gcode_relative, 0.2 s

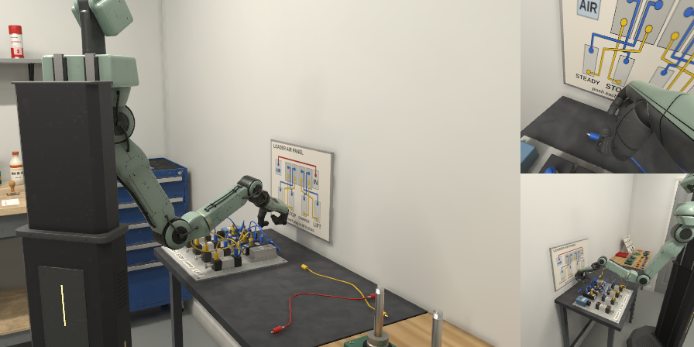R 675 -335 72, 35 18 -92, 66 -75 10, 13, tips 23 34 128, 23 79 130, 8 53 90, -13 48 79. Base. Camera -1187 -767 651, 95 24 -19, 25 -97 0

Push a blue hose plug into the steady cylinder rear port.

G91 G1 X2.4 Y-3.9 Z-30.5 A6.4 B-0.7 C-1.2 S13.0
